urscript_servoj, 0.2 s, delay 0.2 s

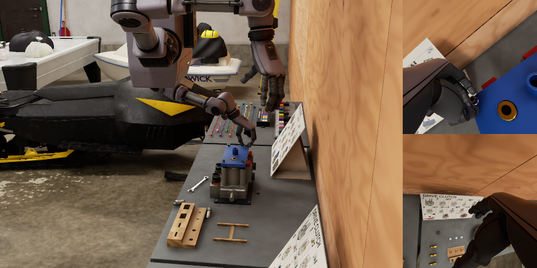R joints 1 118 97 -71 82 -137, 376 -456 1452, -40 23 -89, 71 -54 -46, 96, tips 15 -12 123, 26 105 124, 5 106 125, -16 106 122, -40 102 103. L joints -41 32 119 12 -41 21, 277 377 990, -1 -1 -100, -100 2 1, 16, tips 13 -32 124, 22 -66 125, 5 -58 124, -12 -43 56, -28 -40 51. Torso joints 698. Base. Camera 432 -1629 1753, -17 93 -33, 99 17 -2
servoj([0.0131, 2.0630, 1.6968, -1.2319, 1.4314, -2.3964]) # right
rq_move(0) # right
set_thumb([0.015, -0.012, 0.123]) # right
set_index([0.026, 0.105, 0.124]) # right
set_middle([0.005, 0.106, 0.125]) # right
set_ring([-0.016, 0.106, 0.122]) # right
set_little([-0.040, 0.102, 0.103]) # right
servoj([-0.7100, 0.5512, 2.0848, 0.2110, -0.7108, 0.3646]) # left
rq_move(213) # left
set_thumb([0.013, -0.032, 0.124]) # left
set_index([0.022, -0.066, 0.125]) # left
set_middle([0.005, -0.058, 0.124]) # left
set_ring([-0.012, -0.043, 0.056]) # left
set_little([-0.028, -0.040, 0.051]) # left
set_torso([0.698])
set_base([0.000, 0.000, 0.0000])

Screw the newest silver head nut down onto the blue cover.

servoj([0.0119, 2.0641, 1.6969, -1.2310, 1.4307, -2.3965]) # right
servoj([-0.5369, 0.1231, 2.0176, -0.4642, -1.1328, 1.1045]) # left
rq_move(212) # left
set_thumb([0.015, -0.031, 0.124]) # left
set_index([0.022, -0.063, 0.125]) # left
set_middle([0.005, -0.061, 0.125]) # left
set_ring([-0.012, -0.041, 0.064]) # left
set_little([-0.027, -0.038, 0.058]) # left
